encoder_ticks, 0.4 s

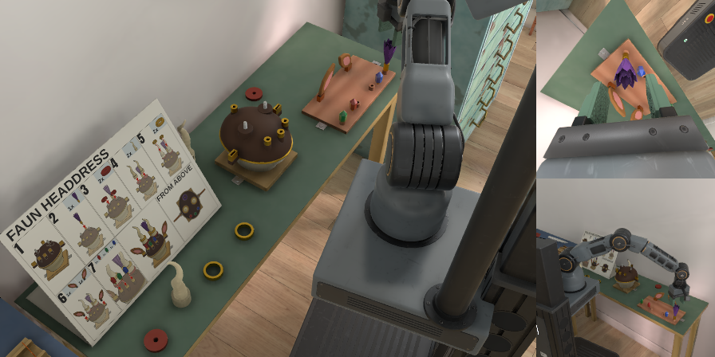R joints 73 58 63 0 59 -120, 236 -564 145, 0 0 -100, -74 67 0, 54. Torso joints 517. Base. Camera 32 754 1152, 24 -58 -78, -92 -38 0
2875,2708,2767,2050,2718,678,54,517,0,0,2048

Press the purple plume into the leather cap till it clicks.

2877,2737,2762,2050,2693,677,54,517,0,0,2048
